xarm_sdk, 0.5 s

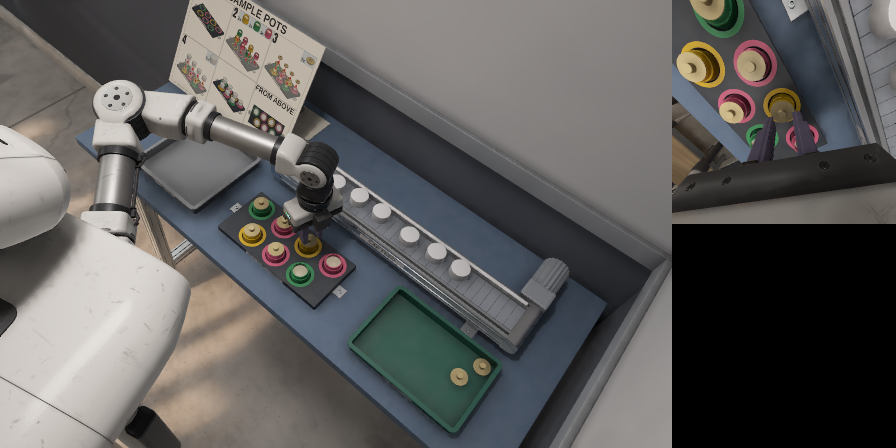R 608 -178 67, -1 1 -100, 83 -56 -1, 24. Base. Camera 39 -418 1004, 54 18 -82, 42 -91 8
arm.set_servo_cartesian([607.8, -177.7, 66.7, -179.5, 0.0, 56.3])
arm.set_gripper_position(189)
base.move(0.0, 0.0, 0.0)

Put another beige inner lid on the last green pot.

arm.set_servo_cartesian([572.1, -284.0, 81.9, -179.5, -0.1, 56.2])
